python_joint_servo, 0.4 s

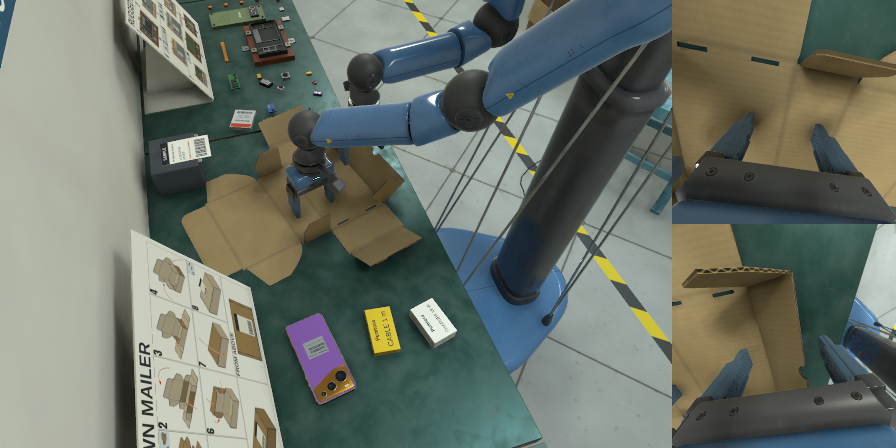R joints -11 -8 100 0 -92 -97, 375 -159 42, 0 0 -100, -95 -31 0, 94. L joints -31 33 40 0 -72 -42, 523 -47 15, 0 0 -100, 95 31 0, 79. Torso joints 790. Base. Camera 627 662 870, -13 -59 -80, -97 24 -2
right.servo_j([-0.185, -0.146, 1.750, 0.003, -1.606, -1.698])
right.gripper.move(0.094)
left.servo_j([-0.533, 0.568, 0.693, 0.000, -1.264, -0.727])
left.gripper.move(0.079)
torso.move(0.790)
base.move(0.000, 0.000, 0.000)

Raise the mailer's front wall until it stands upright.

right.servo_j([-0.178, -0.132, 1.735, 0.003, -1.607, -1.704])
left.servo_j([-0.535, 0.586, 0.623, 0.000, -1.211, -0.724])
left.gripper.move(0.080)
torso.move(0.789)
